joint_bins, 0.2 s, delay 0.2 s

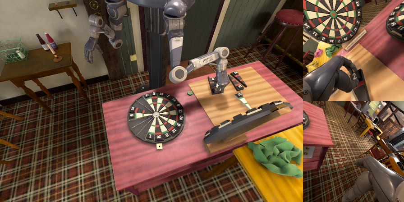R joints 91 21 -69 141 31 -107 4, 335 -266 184, 0 0 -100, 100 0 0, 96, tips 15 -12 123, 21 106 124, 4 106 125, -13 107 122, -28 104 102. L joints 39 54 91 105 -18 -103 -94, 137 582 93, 0 0 -100, -76 -65 0, 21, tips 14 -29 124, 24 -64 125, 6 -66 124, -9 -41 57, -21 -41 53. Torso joints 601. Base. Camera 904 545 887, -49 -31 -82, -50 87 -3

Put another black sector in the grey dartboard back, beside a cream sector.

128 128 129 128 128 128 128 255 128 128 128 128 128 128 128 128 128 128 128 128 128 128 128 110 125 124 128 129 114 112 16 128 128 128 128 128 128 128 128 128 128 128 128 128 128 128 128 128 128 128
